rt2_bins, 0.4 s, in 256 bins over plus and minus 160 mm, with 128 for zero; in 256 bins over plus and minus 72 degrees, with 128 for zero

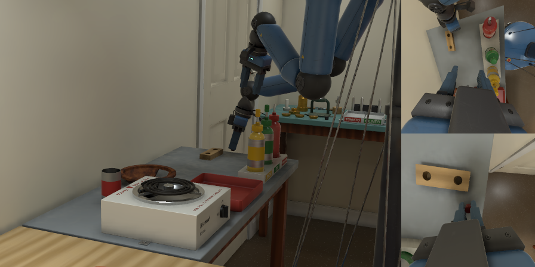R 558 -102 35, 23 12 -97, 49 -87 1, 15. L 402 44 290, 27 -15 -95, -95 11 -29, 48. Base. Camera -582 1660 521, 58 -79 -21, -80 -60 2

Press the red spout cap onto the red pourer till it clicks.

0 128 128 145 128 128 128 254 128 128 128 128 128 128 125 128 128 128
